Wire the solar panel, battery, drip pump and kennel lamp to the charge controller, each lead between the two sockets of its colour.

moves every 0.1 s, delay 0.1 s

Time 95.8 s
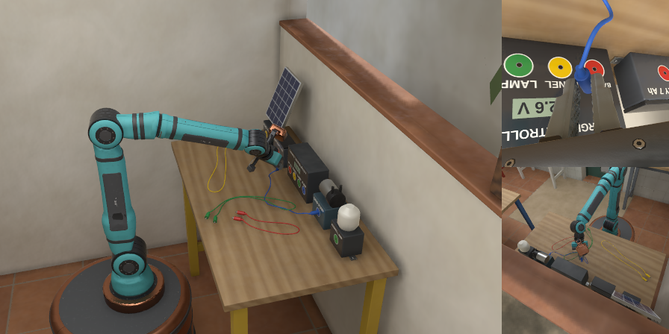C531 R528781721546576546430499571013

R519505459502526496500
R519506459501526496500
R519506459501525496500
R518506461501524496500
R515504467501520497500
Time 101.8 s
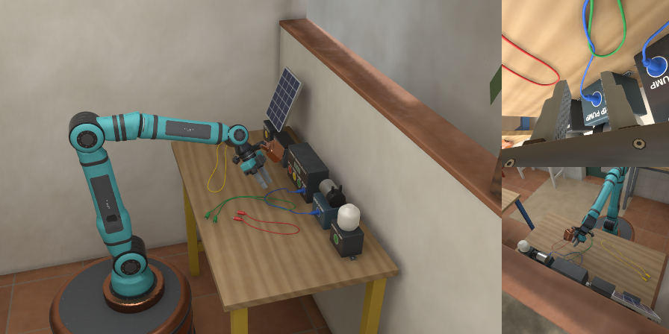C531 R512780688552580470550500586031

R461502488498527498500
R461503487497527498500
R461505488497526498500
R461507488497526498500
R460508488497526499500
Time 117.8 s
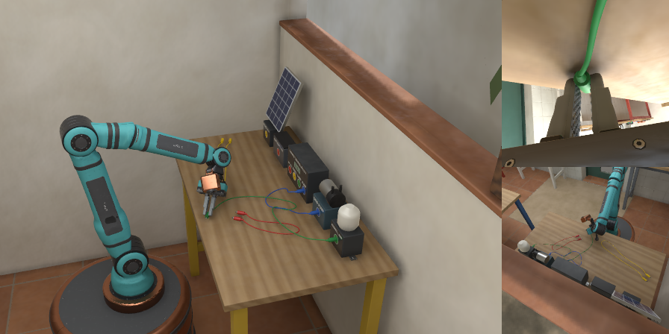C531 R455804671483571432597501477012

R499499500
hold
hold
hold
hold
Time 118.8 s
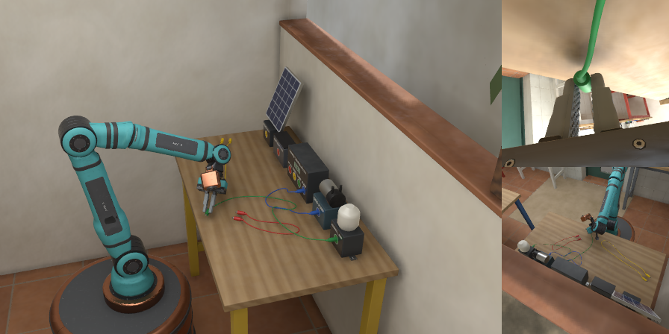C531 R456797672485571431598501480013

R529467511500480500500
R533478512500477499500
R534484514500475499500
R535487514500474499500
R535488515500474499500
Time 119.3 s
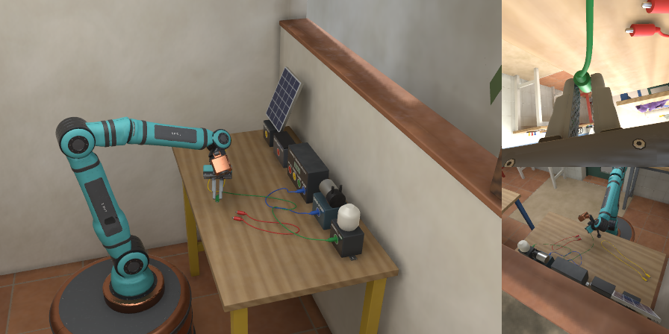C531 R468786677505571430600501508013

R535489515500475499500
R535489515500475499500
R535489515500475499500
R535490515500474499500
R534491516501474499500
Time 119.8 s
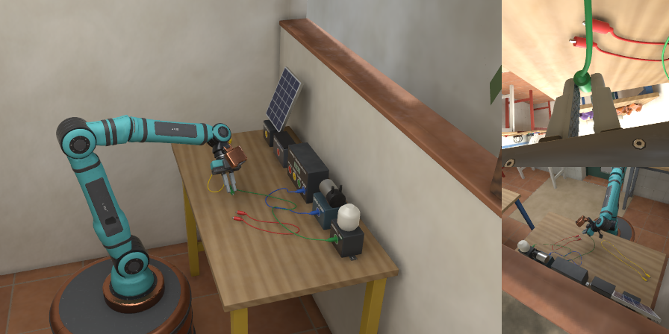C531 R482782683529571436591501542013

R534493516501474500500
R534494517501475500500
R534495517500475499500
R534496517500475499500
R533497517501474499500
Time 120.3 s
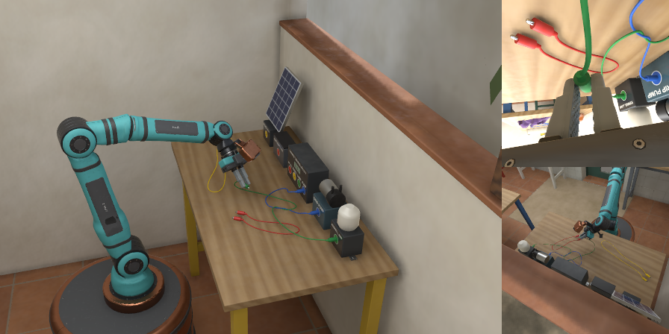C531 R496780689549571449571501570013

R533499517501474499500
R533500518501475499500
R533501518501475499500
R533502518501475500500
R532503518501474500500
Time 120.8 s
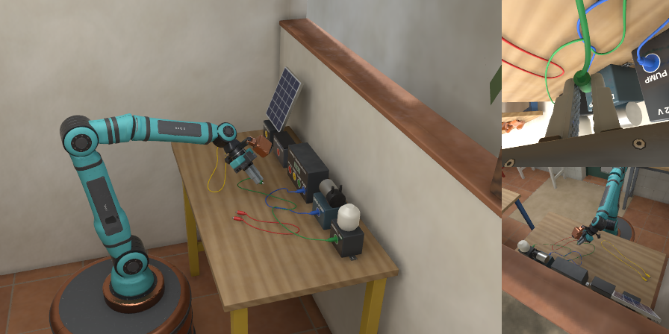C531 R509780697563571469543501590013

R531504518501474500500
R531505518501475499500
R531505518501475499500
R531505518501475499500
R531504518501475499500
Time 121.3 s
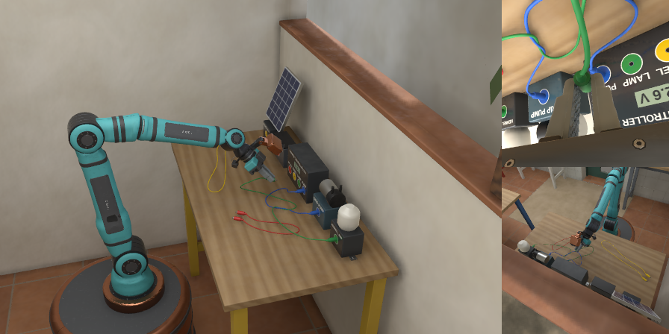C531 R521782703569572491513500599013

R530504518501475499500
R528503516501477499500
R523503513500481499500
R517501510500485499500
hold
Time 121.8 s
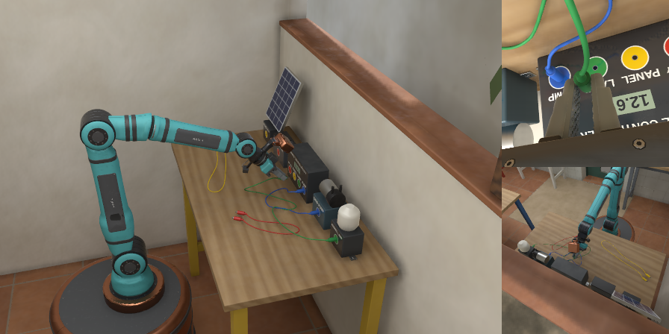C531 R533785711569571516478500598013

R504498503
hold
hold
hold
R503506501500499500500
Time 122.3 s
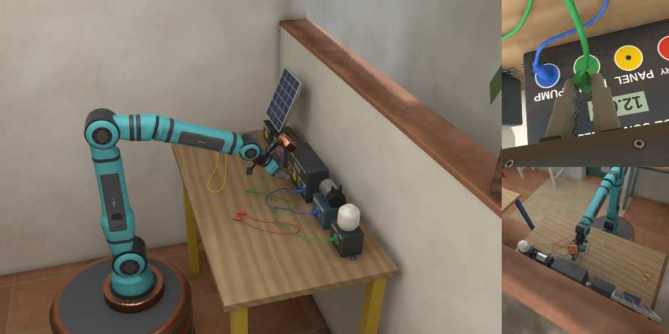C531 R535785712568571520473500596013

R507514503
R513524505500498500500
R518528506
R519521506
R518512505
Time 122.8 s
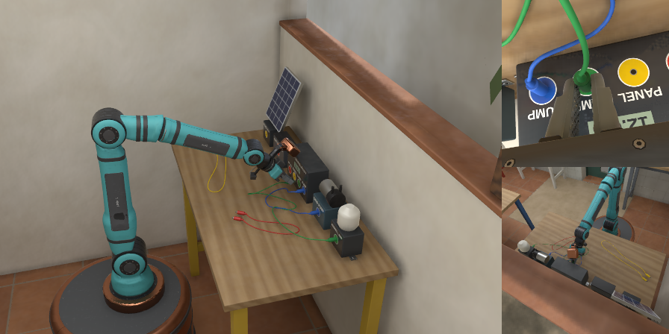C531 R541793714567571521471500596013

R516503504
R514499504
R514499505
R513499505
R510499504
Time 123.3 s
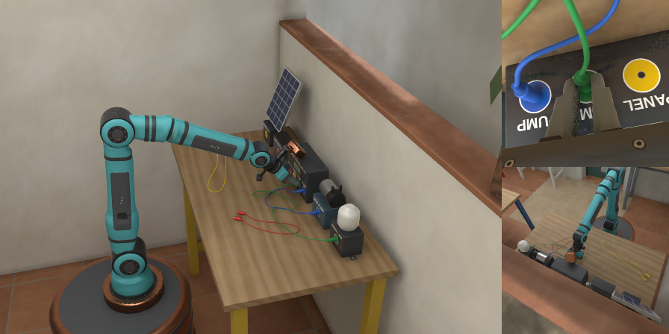C531 R545794715567572520471500596013

hold
hold
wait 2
R505499503
R502499502
R500499501
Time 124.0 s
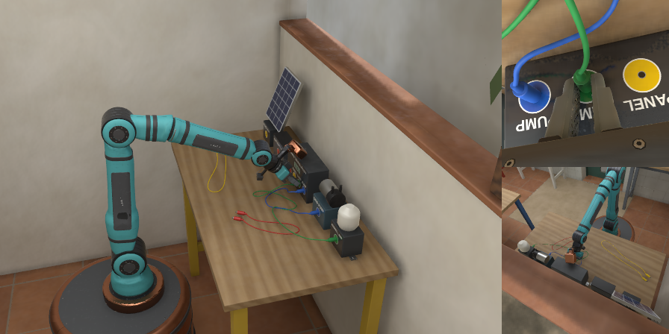C531 R545794715566573520471500596014

R498499500
hold
hold
R498499501
hold
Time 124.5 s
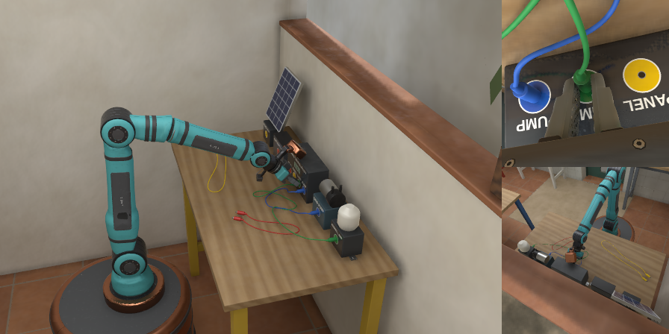C531 R545794715568571521471500596014

hold
R498499501500499500518
hold
hold
hold
hold
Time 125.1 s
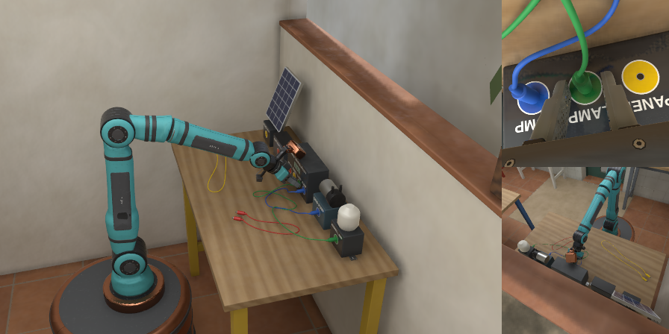C531 R545795715567571521470500595032

hold
R495490498
R490481497500499500500
R482470493500494501500
R477464491500489501500
R477470489499483502500
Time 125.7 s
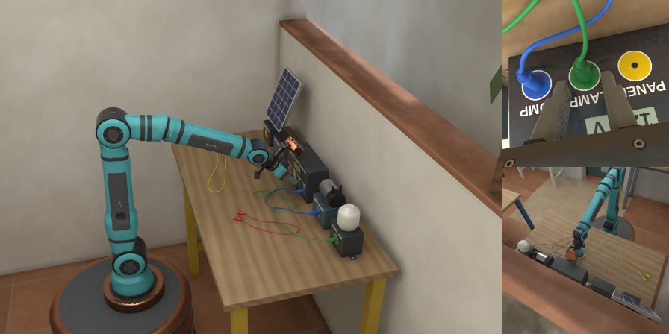C531 R541788713566571524466500594032

R479478490499478502500
R483488490499476502500
R484492490499475502500
R484493489499475502500
R484493489498475503500
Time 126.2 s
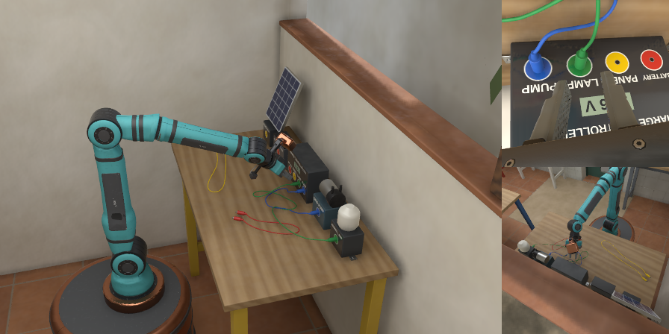C531 R534782709553574542438500579032

R484493489498474503500
R484493489498474502500
R483494488498475502500
R483495487498475502500
R483496488498475502500
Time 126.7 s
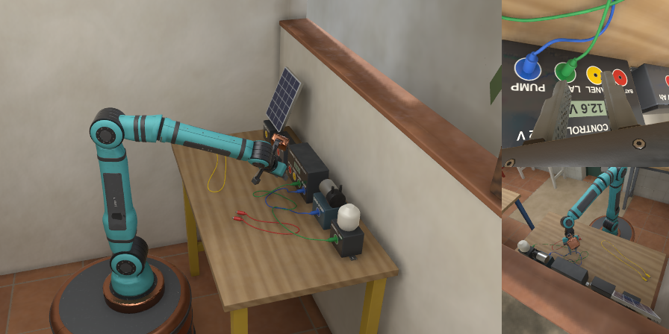C531 R527780704534577555415500553032

R483497487497475502500
R483497487497475501500
R483498486497475501500
R483499487497475501500
R483500486497475501500
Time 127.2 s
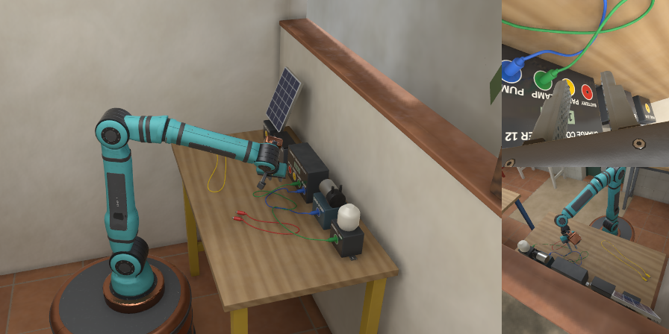C531 R522780700515579560403500524032

R483500486497475501500
R483502486497475501500
R484503486497475501500
R484503485497475500500
R483504485497475500500
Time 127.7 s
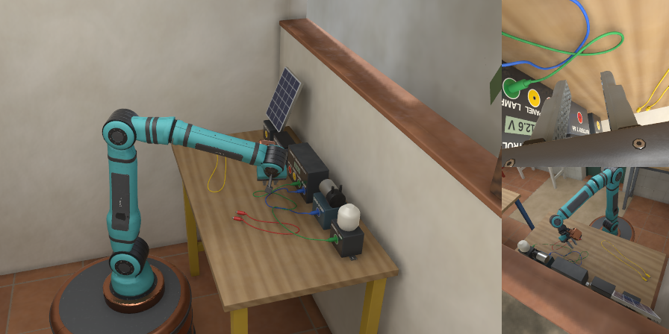C531 R515781693492581557401500486032

R483505485497475499500
R484506485497475499500
R484506485497475499500
R484507484497475499500
R484507484497475499500
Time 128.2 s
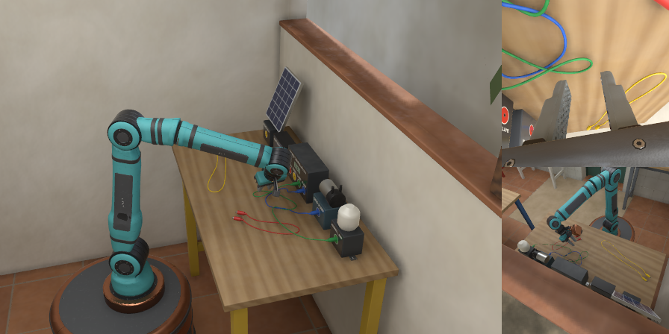C531 R509784687475584548412501453032

R484508484497475499500
R485509484497475499500
R485509484497475498500
R485510483497475498500
R485509483498475498500
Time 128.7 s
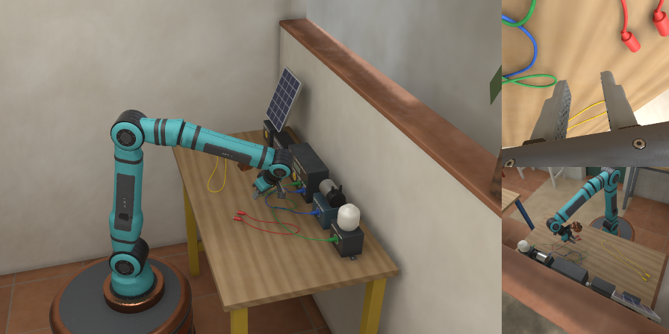C531 R503788680463586534433501426032

R486509483498475498500
R486509484498475498500
R487508485498476497500
R489506488498480498500
R491504491499485498500
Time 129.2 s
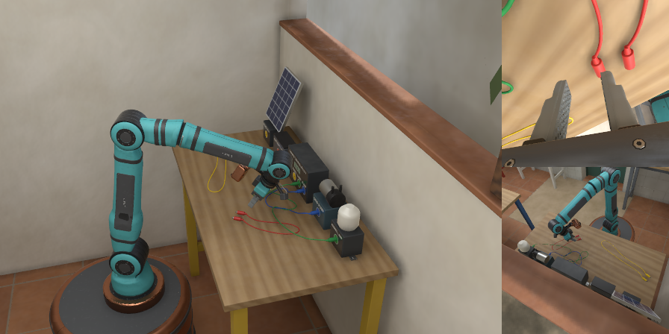C531 R498792674457588519461501408032

R495502494
hold
hold
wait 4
R498498502
hold
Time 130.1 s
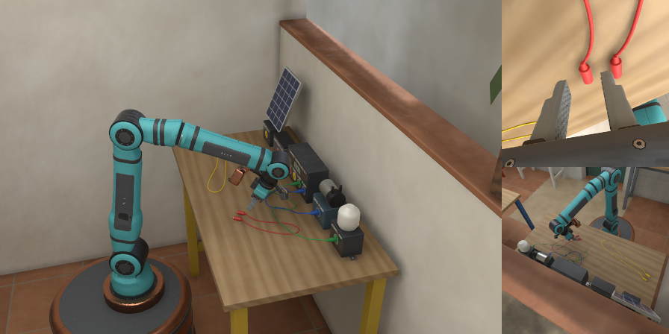C531 R497793672456589515468500405032

hold
hold
hold
R493503502500500501500
R487508505500500503500
R477517509501500505500
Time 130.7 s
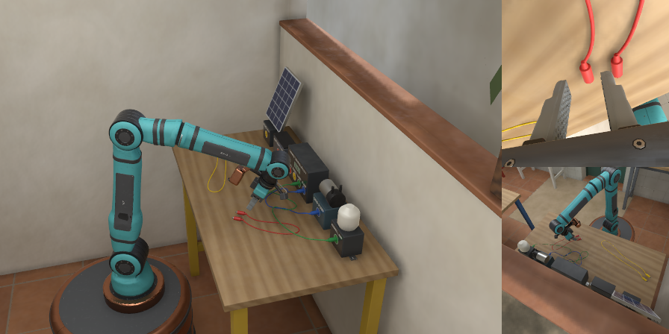C531 R496794673456588515468500405032

R472523511502500507500
R475525510502499506500
R483522507502499505500
R491515504
hold
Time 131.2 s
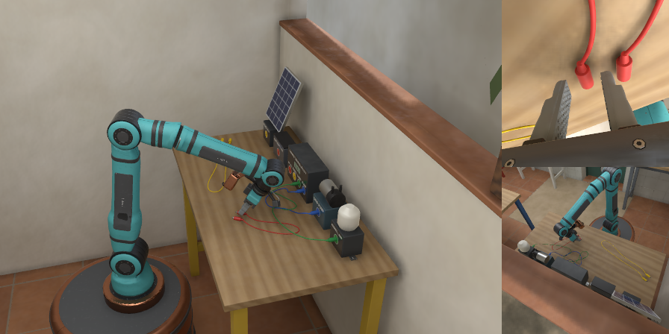C531 R488803676449584517469500405032

hold
R499499500500500500469
hold
hold
hold
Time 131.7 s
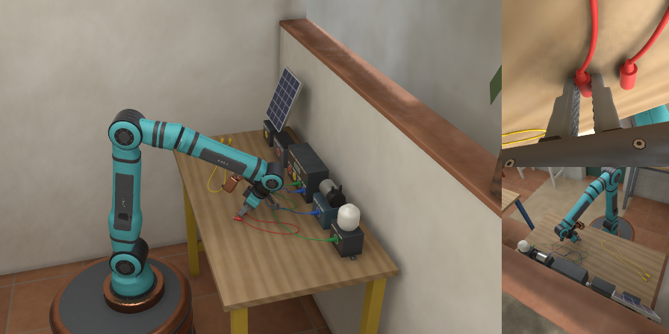C531 R487804676448584517469500405012

hold
hold
R499489501499501499500
R500479502499502498500
R502463506498506496500
R505454510499510496500
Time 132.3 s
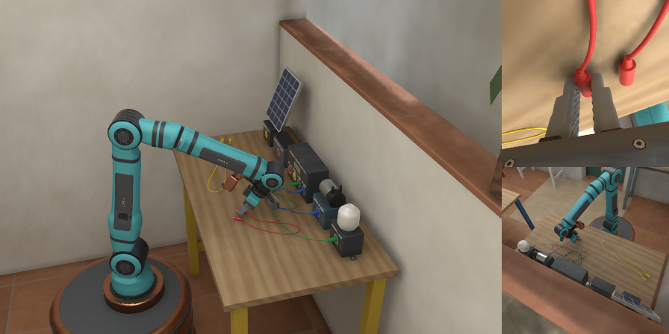C531 R488801676449584517468500405013

R507457516500515499500
R509468520502519503500
R510479523502522504500
R512485524502524502500
R512487525501525500500
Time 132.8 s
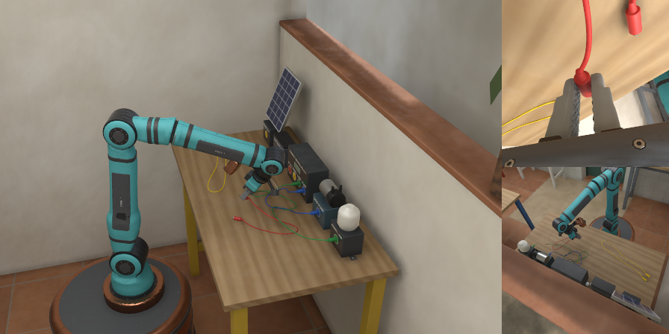C531 R491788682453584526450499413013

R513487525501526500500
R513487525501526500500
R514488525501526500500
R513488525500526499500
R513488525500526499500
